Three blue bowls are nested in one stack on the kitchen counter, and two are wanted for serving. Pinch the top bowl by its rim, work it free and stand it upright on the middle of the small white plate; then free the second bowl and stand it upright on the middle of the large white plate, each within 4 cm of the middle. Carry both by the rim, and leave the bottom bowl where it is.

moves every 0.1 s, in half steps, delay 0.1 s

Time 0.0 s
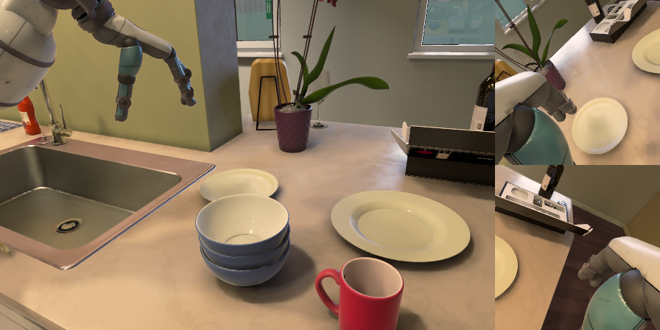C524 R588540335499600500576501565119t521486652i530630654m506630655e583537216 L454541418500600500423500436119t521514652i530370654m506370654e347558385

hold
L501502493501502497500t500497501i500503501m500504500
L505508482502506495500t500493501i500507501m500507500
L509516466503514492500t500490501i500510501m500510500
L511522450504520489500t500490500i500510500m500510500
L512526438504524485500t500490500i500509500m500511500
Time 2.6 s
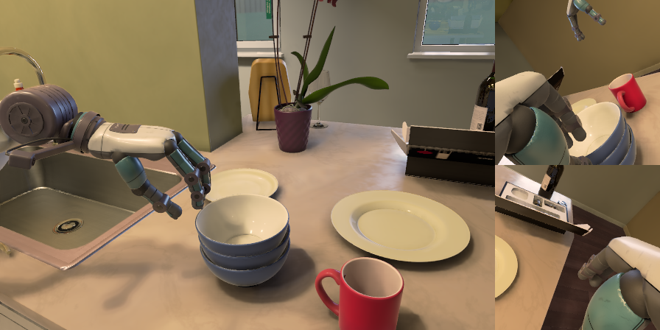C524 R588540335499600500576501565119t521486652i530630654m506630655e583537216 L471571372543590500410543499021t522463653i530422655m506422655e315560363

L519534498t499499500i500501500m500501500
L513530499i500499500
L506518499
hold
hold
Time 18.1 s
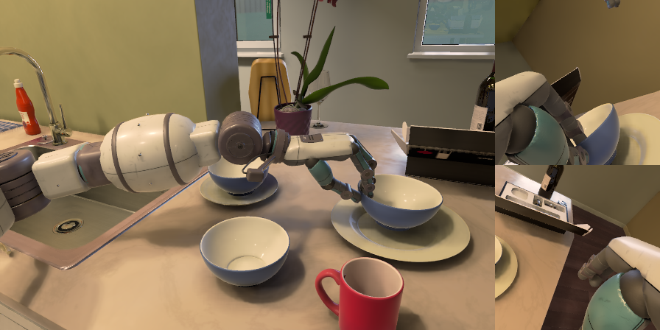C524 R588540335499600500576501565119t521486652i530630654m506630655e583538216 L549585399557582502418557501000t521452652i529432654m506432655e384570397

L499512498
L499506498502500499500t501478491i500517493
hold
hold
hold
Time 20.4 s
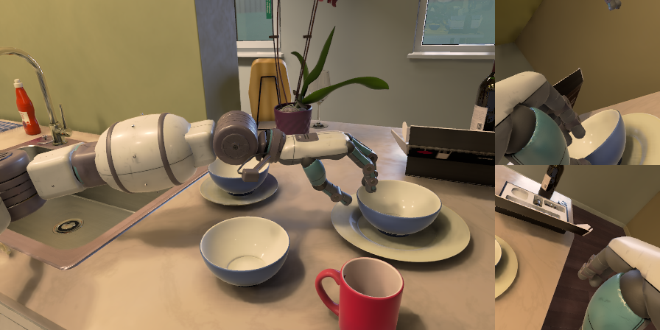C524 R588540335499600500576501565119t521486652i530630654m506630655e583538216 L546580399558582503418558501030t521467653i530417655m506417654e380569396

L454426500e465472494
L459434500e469478494
L468450501
L478466501
L487480501
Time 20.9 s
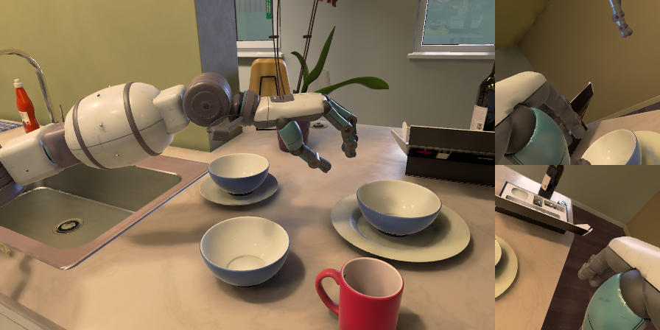C524 R588540335499600500576501565119t521486652i530630654m506630655e583538216 L536563399558581503418558501030t521467653i530417655m506417654e374564395

hold
hold
hold
hold
hold
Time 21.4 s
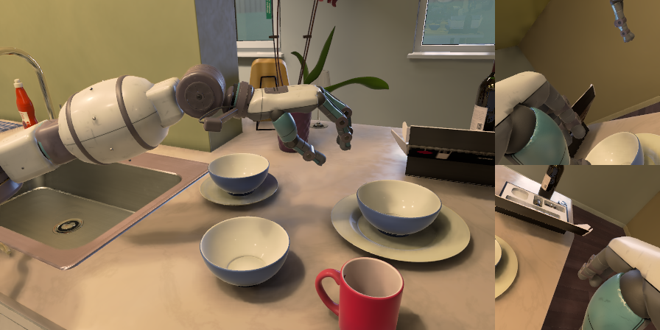C524 R588540335499600500576501565119t521486652i530630654m506630655e583538216 L534561399558582503418558501030t521467653i530417655m506417654e373563395

hold
hold
hold
hold
hold
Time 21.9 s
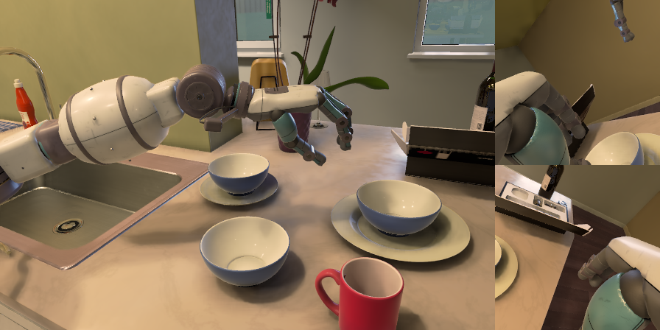C524 R588540335499600500576501565119t521486652i530630654m506630655e583538216 L534561399558582503418558501030t521467653i530417655m506417654e373563395

done
